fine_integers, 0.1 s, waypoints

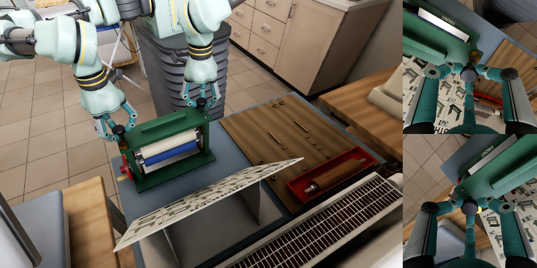R 402 -415 969, -1 1 -100, 95 30 0, 30, tips 0 -23 146, 19 12 146, -19 12 145. L 428 -165 968, 0 0 -100, -78 62 0, 30, tips 0 21 145, 21 -11 145, -19 -13 146. Base. Camera 839 -422 1369, -56 34 -75, 54 84 -2
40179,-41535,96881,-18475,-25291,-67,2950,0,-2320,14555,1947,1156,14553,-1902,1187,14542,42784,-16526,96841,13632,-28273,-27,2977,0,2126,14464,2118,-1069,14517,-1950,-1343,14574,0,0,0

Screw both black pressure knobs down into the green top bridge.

40102,-41534,96874,-14054,-28013,-96,3334,0,-2577,14554,2150,1258,14553,-2103,1285,14542,42941,-16366,96928,18110,-25676,-14,3322,0,2379,14464,2225,-1216,14517,-2203,-1438,14574,0,3,1
